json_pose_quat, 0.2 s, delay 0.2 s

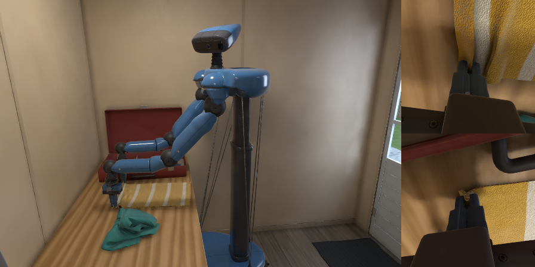R 628 -95 38, 2 0 -100, -100 3 -2, 5. L 639 166 22, 1 0 -100, -99 15 -1, 4. Base. Camera 299 1510 785, -11 -96 -27, -99 12 -2
{"right": {"position": [0.628, -0.095, 0.038], "rotation": [0.006, -0.695, 0.719, -0.006], "gripper": 0.005}, "left": {"position": [0.639, 0.166, 0.022], "rotation": [0.004, -0.651, 0.759, -0.005], "gripper": 0.004}, "base": [0.000, 0.000, 0.000]}

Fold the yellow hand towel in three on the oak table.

{"right": {"position": [0.612, -0.089, 0.063], "rotation": [0.026, -0.685, 0.728, -0.024], "gripper": 0.004}, "left": {"position": [0.628, 0.170, 0.050], "rotation": [0.018, -0.681, 0.732, -0.016], "gripper": 0.000}}
